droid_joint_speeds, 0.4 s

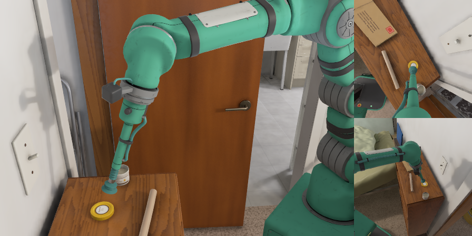R joints -60 14 5 80 -20 72 105, 377 557 57, 17 29 -94, 88 38 27, 40. Torso joints 532. Camera -71 861 488, 58 -67 -46, -76 -65 -1

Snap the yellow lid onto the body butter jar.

[0.01, 0.02, 0.00, -0.01, 0.02, -0.01, -0.03, 0.00, 0.000]
